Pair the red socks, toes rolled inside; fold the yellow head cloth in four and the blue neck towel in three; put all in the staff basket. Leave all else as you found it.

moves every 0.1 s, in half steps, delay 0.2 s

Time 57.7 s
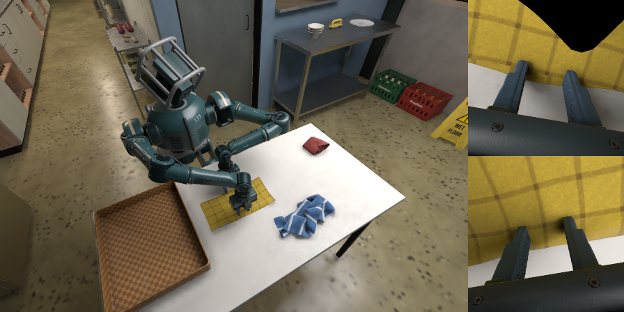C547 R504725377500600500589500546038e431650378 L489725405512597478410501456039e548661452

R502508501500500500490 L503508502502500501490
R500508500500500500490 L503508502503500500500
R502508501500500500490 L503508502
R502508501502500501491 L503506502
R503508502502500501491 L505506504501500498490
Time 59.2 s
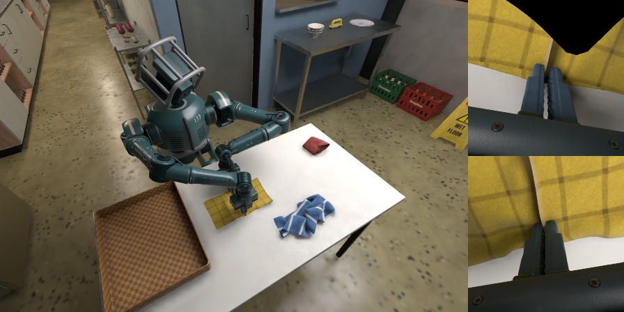C547 R505725378501600500588499547002e432651378 L489725405512597477410500456006e549662453

R500444500 L502448501
R499418502 L500422500
R497406500 L498410499502500501500
R496402499502504501500 L497404500502502501500e496448509
R493402500502506501500 L497402500502504501500e493446510
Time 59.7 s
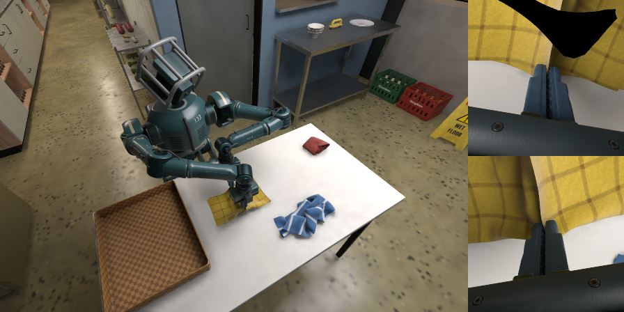C547 R504711378500600500588500547002e431645379 L490712405511597479410501456003e549656454

R488402499500508500500 L494402501500508500500e490452507
R479406494502512501500 L490406500500512500500e488456506
R462418491502520501500 L480418500500520500500
R443434489503528500500 L471432498502528501500
R424452491503532500500 L461452495502534501500
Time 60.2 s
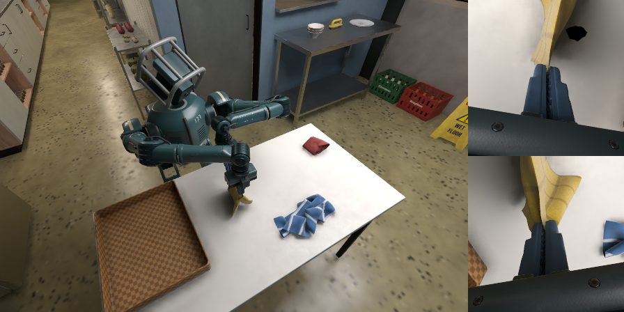C547 R500685377499600501592501539002e427633382 L488685405509597478407501463002e547643456

R412468491503536500500 L454468495500536500500
R408478493504538501500 L449478494500536500500
R405482493504536501500e405472486 L446482495499536502500
R405486493504536501500e405474493 L445486493499538502500
R404488495504538501500 L445488493500538500500
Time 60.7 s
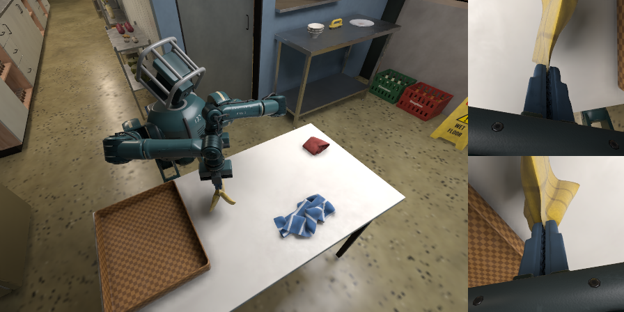C547 R478674374501600503600499507002e405622376 L476674404502597477400501495002e541637451

R404492495503538502500 L443490492500536500500
R402494496503538502500 L442492491499536502500
R403496499504536501500 L442496491497538500500
R403500499504536501500 L440498490498538499500
R402502501506538502500 L438500486501536498500
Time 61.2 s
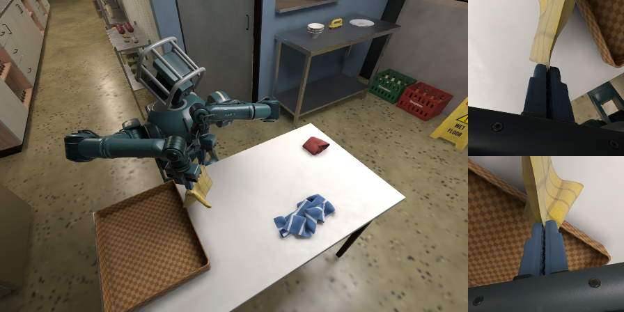C547 R451671373502600506596500471002e377618375 L460671402493597478405501531002e533636441

R400502502506538502500 L436502485502536501500
R402502504503536502500 L434504485502536501500e454502468
R402504506503534502500 L434504485502536501500
R401506508506534502500 L432506484500536503500
R403508509506534502500e415566523 L430508483502534504500
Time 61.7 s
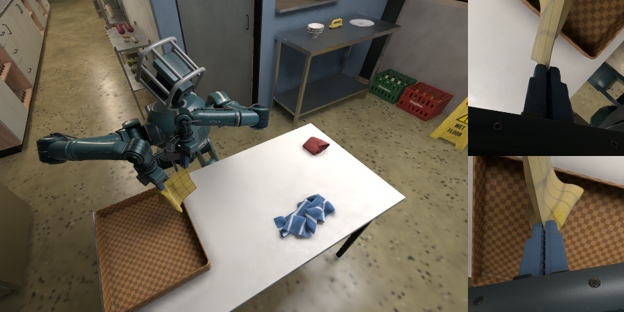C547 R424671373505600508580501440002e350624379 L442672398486598482422500562002e521637431

R403510509505534504500 L432510481502534504500
R404512510505532504500 L432512481502534504500
R417514510504528501500e445584526 L438514483502530504500
R433512509503524502500 L451512485503524502500
R461508505 L474508491502512501500
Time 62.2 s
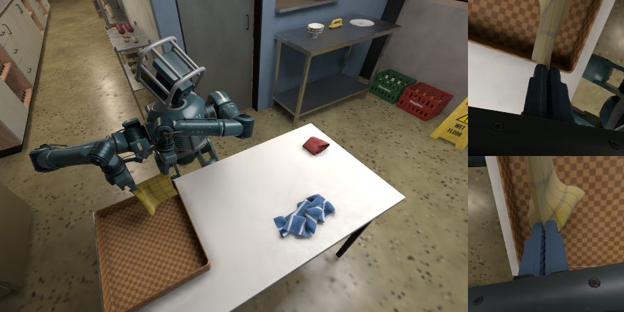C547 R397674376508599511557505418002e326643387 L423674393478597491446496584002e505641422

R489502502500504503500
hold
L504500501500500500500
hold
hold
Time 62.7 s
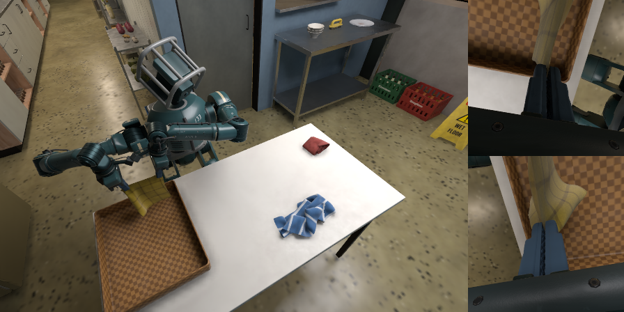C547 R390675377508599512549507413002e321653390 L418676391477597493454495588002e499643420

hold
hold
hold
hold
hold
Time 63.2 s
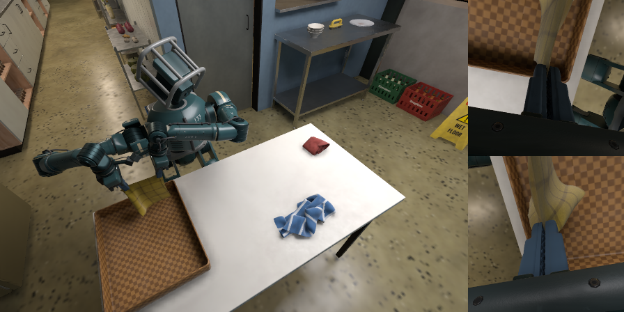C547 R390675377508599512549507413002e321652390 L418676391476597493454495589002e499643420

hold
hold
hold
hold
hold
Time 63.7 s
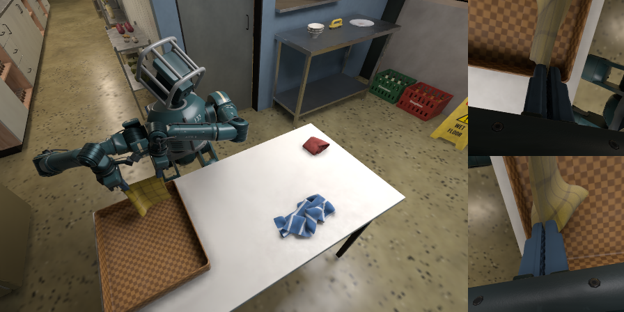C547 R390675377508599512549507413002e321652390 L418676391476597493454495589002e499643420

hold
hold
hold
hold
hold
